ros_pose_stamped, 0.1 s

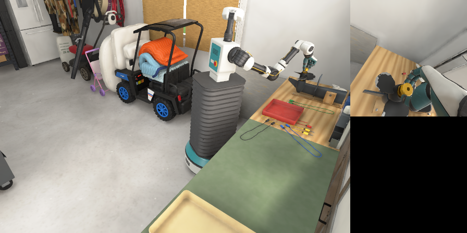R 648 -224 1051, -1 -1 -100, 98 21 -1, 29, tips 16 25 124, 24 69 125, 6 70 124, -10 40 59, -21 40 54. Base. Camera -982 -1558 1784, 29 78 -55, 94 -34 0
pose: {position: {x: 0.6476, y: -0.2240, z: 1.0510}, orientation: {x: -0.630, y: -0.777, z: 0.004, w: 0.000}}
gripper: {position: 0.0291}
thumb: {thumb_x: 0.0161, thumb_y: 0.0253, thumb_z: 0.1239}
index: {index_x: 0.0239, index_y: 0.0693, index_z: 0.1249}
middle: {middle_x: 0.0056, middle_y: 0.0696, middle_z: 0.1245}
ring: {ring_x: -0.0097, ring_y: 0.0401, ring_z: 0.0592}
little: {little_x: -0.0211, little_y: 0.0399, little_z: 0.0537}
base: {forward: 0.0000, left: 0.0000, turn_left: 0.000}

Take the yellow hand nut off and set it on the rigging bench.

pose: {position: {x: 0.6494, y: -0.2249, z: 1.0521}, orientation: {x: -0.389, y: -0.921, z: -0.001, w: -0.002}}
gripper: {position: 0.0149}
thumb: {thumb_x: 0.0161, thumb_y: 0.0468, thumb_z: 0.1174}
index: {index_x: 0.0228, index_y: 0.0598, index_z: 0.1229}
middle: {middle_x: 0.0061, middle_y: 0.0611, middle_z: 0.1215}
ring: {ring_x: -0.0098, ring_y: 0.0407, ring_z: 0.0575}
little: {little_x: -0.0211, little_y: 0.0409, little_z: 0.0518}
base: {forward: 0.0002, left: 0.0000, turn_left: 0.000}
